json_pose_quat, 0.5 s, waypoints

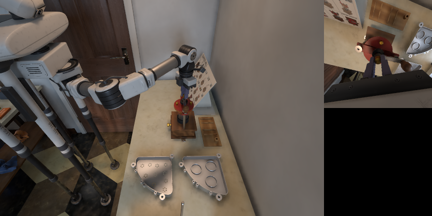R 805 -2 273, 0 0 -100, 50 -87 0, 17. Base. Camera 720 -667 786, -4 74 -67, 100 1 -5
{"arm": {"position": [0.805, -0.002, 0.273], "rotation": [0.001, -0.966, -0.257, 0.002], "gripper": 0.017}, "base": [0.000, 0.000, 0.000]}

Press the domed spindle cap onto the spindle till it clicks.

{"arm": {"position": [0.805, -0.002, 0.271], "rotation": [0.001, -0.966, -0.258, 0.002], "gripper": 0.000}}
